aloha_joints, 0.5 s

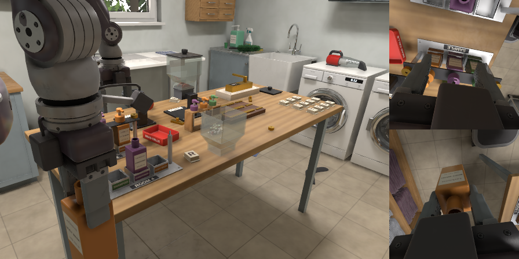R joints 63 2 37 127 2 15 110, 167 -397 273, 1 0 -100, -9 100 0, 50. L joints -15 35 25 92 1 27 -75, 452 81 223, 1 -1 -100, -100 -2 -1, 75. Torso joints 886. Base. Camera 68 -714 521, 62 67 -40, 75 -67 3
[-0.261, 0.608, 0.431, 1.614, 0.019, 0.475, -1.307, 0.80, 1.105, 0.034, 0.640, 2.215, 0.028, 0.253, 1.914, 0.53, 0.886, 0.000, 0.000, 0.000]

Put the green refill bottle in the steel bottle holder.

[0.109, 0.562, 0.458, 1.666, 0.003, 0.451, -1.640, 0.88, 1.105, 0.034, 0.640, 2.215, 0.026, 0.253, 1.917, 0.47, 0.886, 0.000, 0.000, 0.000]
